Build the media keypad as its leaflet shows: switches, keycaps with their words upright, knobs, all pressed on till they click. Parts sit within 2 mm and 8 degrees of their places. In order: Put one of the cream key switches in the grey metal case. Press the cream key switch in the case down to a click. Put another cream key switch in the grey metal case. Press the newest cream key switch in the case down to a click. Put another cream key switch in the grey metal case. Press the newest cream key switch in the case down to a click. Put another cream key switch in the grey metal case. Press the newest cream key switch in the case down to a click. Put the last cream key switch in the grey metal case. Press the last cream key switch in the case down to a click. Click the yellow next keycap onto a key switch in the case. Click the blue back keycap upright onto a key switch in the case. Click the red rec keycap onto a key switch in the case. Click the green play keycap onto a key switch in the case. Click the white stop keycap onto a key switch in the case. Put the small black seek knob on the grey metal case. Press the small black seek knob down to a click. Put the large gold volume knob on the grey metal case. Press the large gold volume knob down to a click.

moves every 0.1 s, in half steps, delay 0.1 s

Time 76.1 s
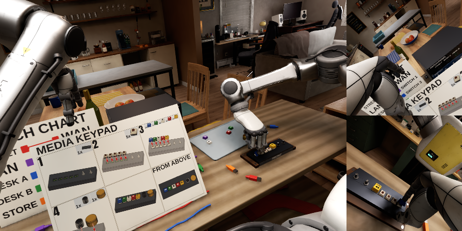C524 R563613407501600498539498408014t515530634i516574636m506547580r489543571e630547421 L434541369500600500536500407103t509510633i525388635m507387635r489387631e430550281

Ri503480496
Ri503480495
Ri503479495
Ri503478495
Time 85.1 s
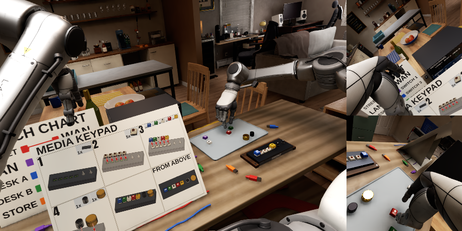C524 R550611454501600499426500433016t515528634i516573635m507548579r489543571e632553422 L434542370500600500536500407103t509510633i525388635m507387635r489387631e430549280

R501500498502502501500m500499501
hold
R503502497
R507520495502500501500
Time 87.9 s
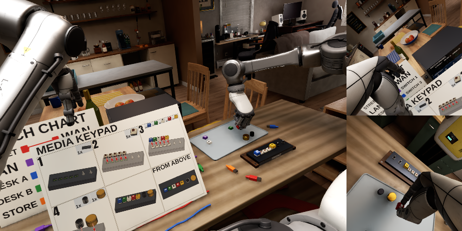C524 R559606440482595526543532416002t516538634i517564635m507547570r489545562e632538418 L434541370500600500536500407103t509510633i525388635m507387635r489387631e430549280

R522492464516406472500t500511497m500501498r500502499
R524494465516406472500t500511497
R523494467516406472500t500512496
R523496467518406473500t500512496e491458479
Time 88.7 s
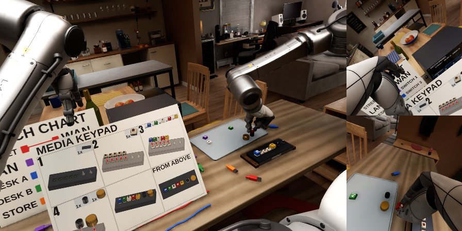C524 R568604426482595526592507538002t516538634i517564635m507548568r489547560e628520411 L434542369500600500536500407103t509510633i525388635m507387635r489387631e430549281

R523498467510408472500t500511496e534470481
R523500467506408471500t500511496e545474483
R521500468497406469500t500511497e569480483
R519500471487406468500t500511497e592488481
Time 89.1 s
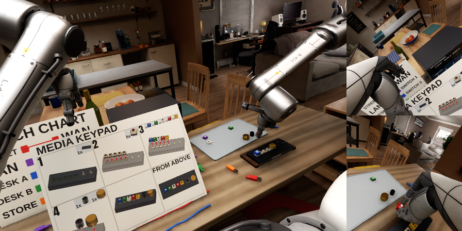C524 R573605419485596522545487588002t516538634i517564635m507548568r489547560e636513407 L434542370500600500536500407103t509510633i525388635m507387635r489387631e430549281

R520504473480404470500t500511497e612502479
R521508476477408475500t500512497i502489496e616514480
R514518483483436486500t499511497e575522492
R506526492491470495500t499512496
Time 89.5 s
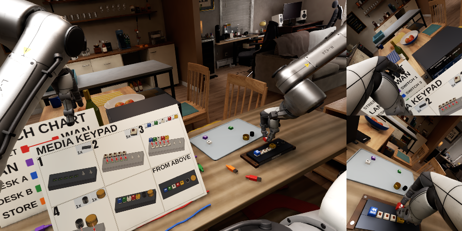C524 R577606412499600504475496597003t516538635i517564635m507548568r489547560e657512402 L434541370500600500536500407103t509510633i525388635m507387635r489387631e430550281

R503522497496490499500t500512496
Rt500512496
R501500498t499512497
Rt499512497
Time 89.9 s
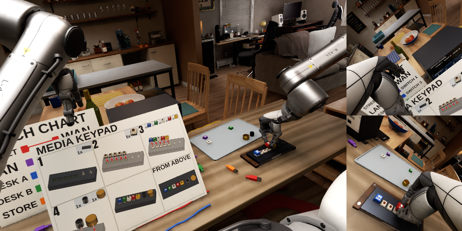C524 R578610411501600500461500592003t516537635i517564635m507548568r489547560e661515403 L433542370500600500536500407103t509510633i525388635m507387635r489387631e430549281

Rt499512496
R504504498499500502500t499512496
R504510495t499512496
R504510495t499512496
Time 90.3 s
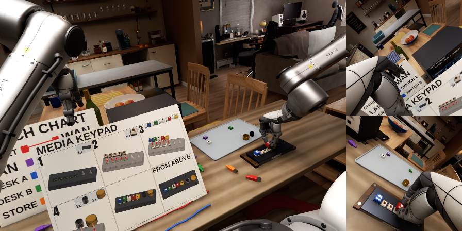C524 R578610411501600500461500592003t516537635i517564635m507548568r489547560e661515403 L434542370500600500536500407103t509510633i525388635m507387635r489387631e430549281

R503508497t499512496
R503506500t499512496
R503506500t499512497
R503512500t499511497
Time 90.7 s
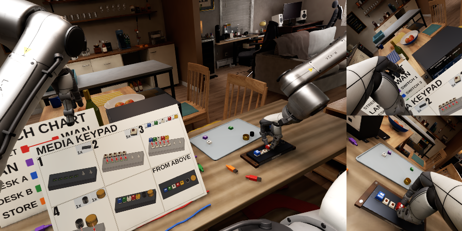C524 R578613410500600500461500592003t516537635i517564635m507548568r489547560e660516404 L434542370500600500536500407103t509510633i525388635m507387635r489387631e430549281

R501516498t499512497
R501514498t499512496
Rt499512496
Rt499512496
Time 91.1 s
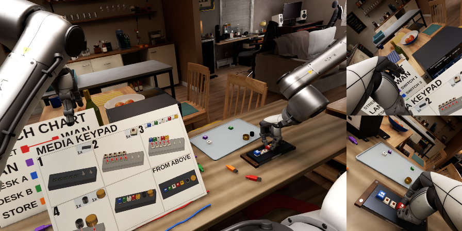C524 R578614411500600500461500592003t516537635i517564635m507548568r489547560e659517405 L434541369500600500536500407103t509510633i525388635m507387635r489387631e430549281

Rt499512497
Rt499510497i501491497
R503504497t500504499i501497499
R503498497t500500499i500501500
Rt500499500
R503498500t500499500
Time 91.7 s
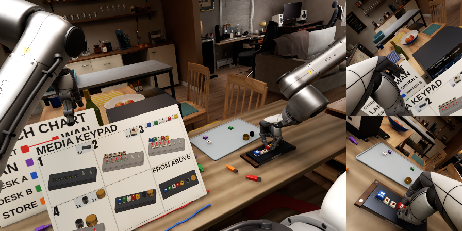C524 R578614411500600500461500592004t516536634i517565635m507548568r489547560e660517405 L434542370500600500536500407103t509510633i525388635m507387635r489387631e430550281

Rt500499500i500501500
R501494498t500497500i500502500
R503478497t499493500i500507500m500500502r500499503
R502460501500502500500i499507500m500497504r500498506
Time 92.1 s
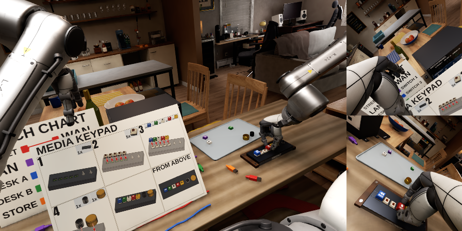C524 R578614411500600500461500592007t516534634i517566635m507548568r489547560e660517405 L434542370500600500536500407103t509510633i525388635m507387635r489387631e430549281

R490460528500518500500m499499508r500497507e489480491
R475472560500536500500m499501508r500498507e455486507
R463486587500554500500m500501506e425496521
R457494600500568500500m500500505r500500503e404506527
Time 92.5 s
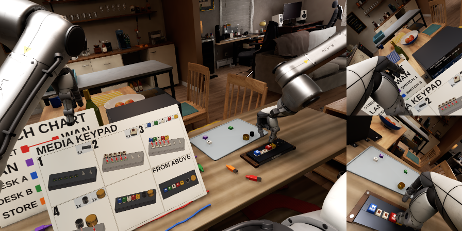C524 R575606417500600500474500596016t515528634i516574635m507547575r489544568e657513403 L434541369500600500536500407103t509510633i525388635m507387635r489387631e430549281

R456498605503578500500m500500502e393516528
R456500605503582500500m500500502r500500501e386526527
R458506603503582500500e383536524
R460510600503582500500
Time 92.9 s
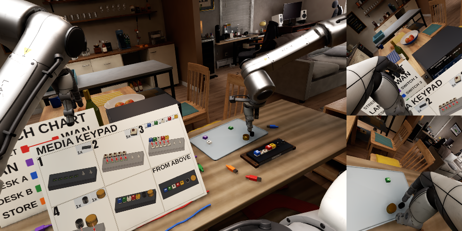C524 R566606439500600499528501596017t515528634i516574635m507547579r489544571e637516409 L434542370500600500536500407103t509510633i525388635m507387635r489387631e430550281

R466516587503576500500
R472518571503568500500
R481522547503552500500
R489524525503536500500
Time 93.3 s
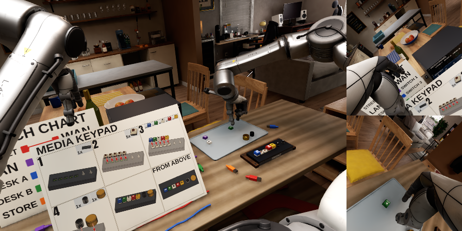C524 R558608456500600499571501571017t515528634i516574635m507547580r489544571e615527412 L434542370500600500536500407103t509510633i525388635m507387635r489387631e430550281

R498516512503518500500
hold
hold
R503498497502500501500
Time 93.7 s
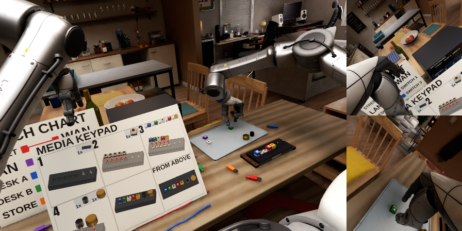C524 R556612462500600499585500553017t515528634i516574635m507547580r489544571e608533413 L434542370500600500536500407103t509510633i525388635m507387635r489387631e430549281

hold
hold
R500520506
R499540510500498500500t500503500
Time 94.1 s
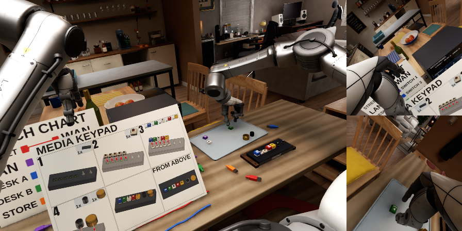C524 R556612462500600500585500553017t515528634i516574635m507547580r489544571e608533413 L434542370500600500536500407103t509510633i525388635m507387635r489387631e430549281

R499538507t501506500i500496501
R500522503
Rt501505500i500495500
R503500497t501505500i501494500
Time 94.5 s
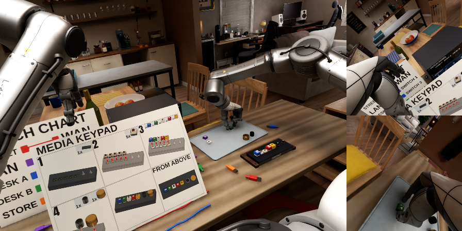C524 R555619463500600500585500553012t515531635i516572636m507547580r489544571e606538414 L434542370500600500536500407103t509510633i525388635m507387635r489387631e430550281

Rt501505500i501493500
Rt501505500i501494500
Rt501505500i501492499
Rt500502499i500494498
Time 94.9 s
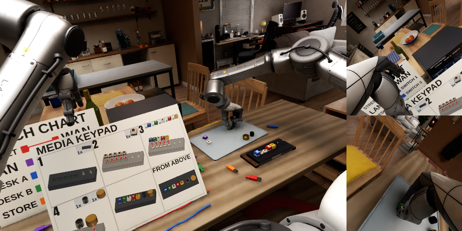C524 R556620463500600500585500553004t516537635i517567637m507547580r489544571e607538414 L434541370500600500536500407103t509510633i525388635m507387635r489387631e430549281

Rt500506498i501490497m500500499r500500499
Rt501511496i502486495m500500496r500500497
R501496498t501512496i502487496
R501476498t501512496m500500496r500500497
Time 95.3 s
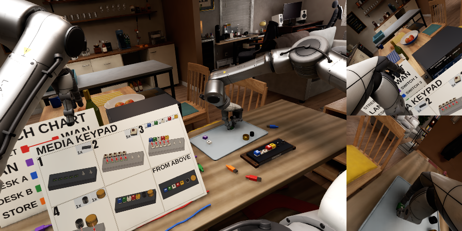C524 R555620463500600500585500553002t516538634i517565636m507547579r489544570e606538414 L434542370500600500536500407103t509510633i525388635m507387635r489387631e430550281

R505452491502506501500t501511496m500500497r500500497
R513442456511532509500t501511496m500500497r500500497
R524446418520562520500t501511497m500500497r500500497
R532458394522584526500t501511497m500500497r500501497e543456492
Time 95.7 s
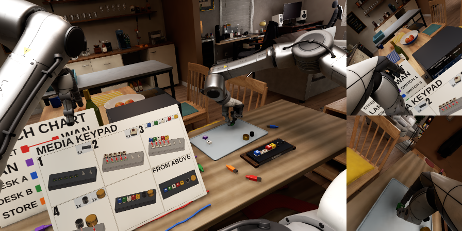C524 R556612460497600504589501545002t516538634i517564636m507547574r489544566e609532413 L434542370500600500536500407103t509510633i525388635m507387635r489387631e430549281

R533470384517596530500t501511497m500500497r500501497e548466496
R531482385502598528500t501512496m500500497r500501497e550486503
R529488388491598524500t501512496m500500497
R527494390474600512500t501512496m500501498r500501498
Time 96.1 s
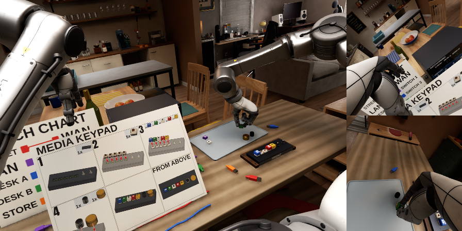C524 R562605437485596523597519482002t516538634i517564636m507547570r489545562e620524412 L434541369500600500536500407103t509510633i525388635m507387635r489387631e430549281

R528498393463600503500t501511497m500501498
R524504403460592495500t501511497r500502499e538532517
R521512416464582490500t501511497
R514524446475552492500t501512496
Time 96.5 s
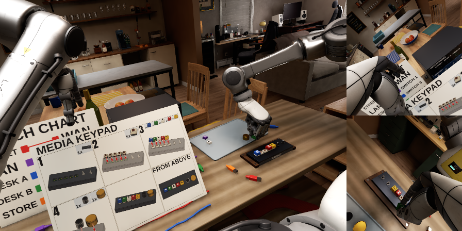C524 R567605414495599511560512421003t516538634i517564636m507548568r489546560e631527414 L434542370500600500536500407103t509510633i525388635m507387635r489387631e430549281

R508532478487524497500t501512496
R502524494493508499500t501512496
Rt501511497
Rt501511497
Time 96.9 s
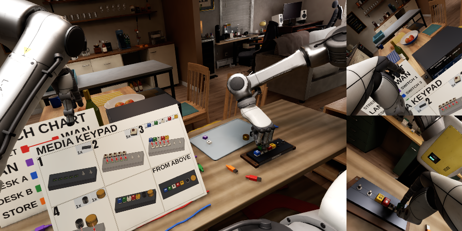C524 R569610407500600500538500408002t516538634i517564636m507548568r489547560e634533417 L434542370500600500536500407103t509510633i525388635m507387635r489387631e430549281

Rt501511497
R504500498t501512496
R503504497t501512496
R503510497t501512496
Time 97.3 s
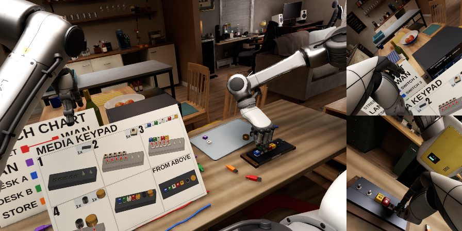C524 R569610407500600500538500408003t516538634i517564636m507548568r489547560e634533417 L434542369500600500536500407103t509510633i525388635m507387635r489387631e430549281

R501510498500498500500t501511496
R501508498t501511496
R501506498t501511497
R504508498t501511497
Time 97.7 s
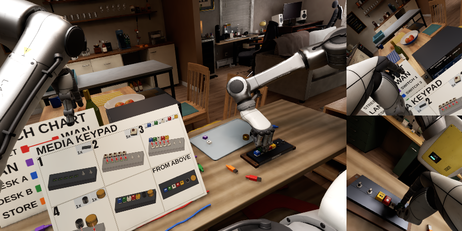C524 R569612407500600500539500408003t516538634i517564636m507548568r489547560e633534417 L434542370500600500536500407103t509510633i525388635m507387635r489387631e430549281

R504512498t501512497
R503516500t501512496
Rt501512497
Rt501512497
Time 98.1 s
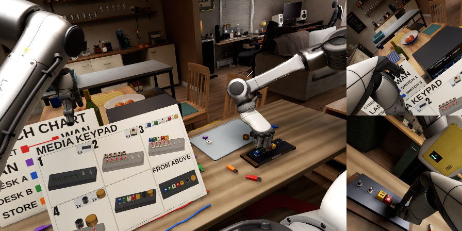C524 R569614406500600500539500408003t516538634i517564636m507548568r489547560e633535418 L434541369500600500536500407103t509510633i525388635m507387635r489387631e430549281

R503510500t501512497
Rt501512496
Rt500509497i501491497
R503504500t500503499i500497499
R503498500t500499500i500501500
R503498500
R503498500t500499500
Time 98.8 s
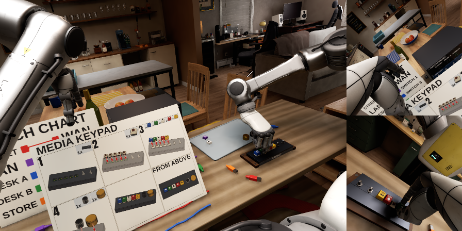C524 R569614406500600500539500408004t516537634i517566636m507548568r489547560e633535418 L434542370500600500536500407103t509510633i525388635m507387635r489387631e430550281

R501496498t500499500i500501500
R501492498t500497500i500503500
R500472500500502500500t499494500i499506499m500499503r500499503
R495454506500508500500t499493500i499507499m500499505r500497506
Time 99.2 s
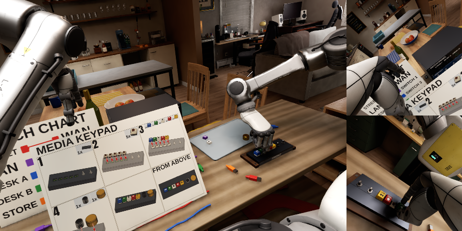C524 R569613406500600500539500408007t516535634i517567636m507548568r489547560e633535417 L434542370500600500536500407103t509510633i525388635m507387635r489387631e430549281

R463460529502530501500i499504500m500497506r500497507
R428478554502554501500i500502500m499500507r500498507
R404494574500574500500r500499505e451522506
R396500580500588500500m499501505
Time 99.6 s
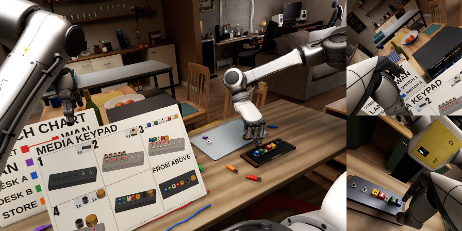C524 R560606413500600500519500402015t515529634i516574636m507546574r489544568e630534417 L434541369500600500536500407103t509510633i525388635m507387635r489387631e430549281

R396504580502596501500i500499500r500500502
R400508575503598503500
R411512569503594503500m500500502
R424518559503586503500
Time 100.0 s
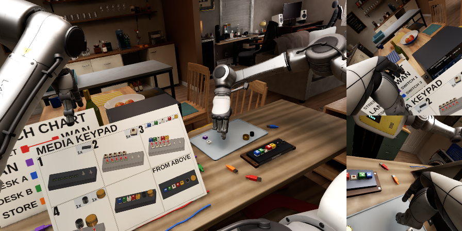C524 R538607430502600499453500412016t515528634i516574635m506547579r489543571e621539418 L434542370500600500536500407103t509510633i525388635m507387635r489387631e430549281

R448524540503568503500
R471524522505546504500
R489516509503524505500
hold
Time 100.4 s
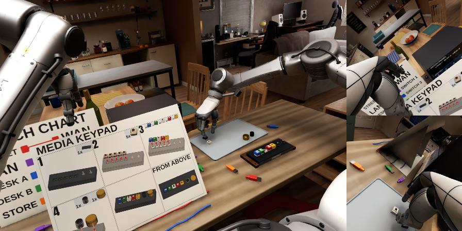C524 R526611439502600499416501445016t515528634i516574635m507546580r489543571e619541418 L434542370500600500536500407103t509510633i525388635m507387635r489387631e430549281

R503500500
hold
R503504497
R505522494
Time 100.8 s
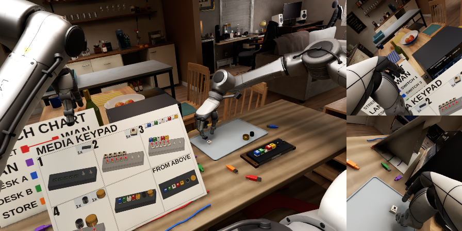C524 R525612439500600500414500448016t515528634i516574635m507546580r489543571e620541419 L434542370500600500536500407103t509510633i525388635m507387635r489387631e430549281

R506538490t500502500i500498500
R506536492t501505500i500495500
R504522495i500495500
Rt501504500i500495500
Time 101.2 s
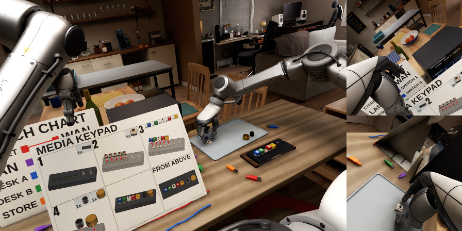C524 R526619438500600500414500448013t515530634i516572636m507546580r489543571e620544419 L434542370500600500536500407103t509510633i525388635m507387635r489387631e430549281

Rt500504500i500494500
Ri500494500
R503500500t501504500i501494500
Rt500504500i500498500
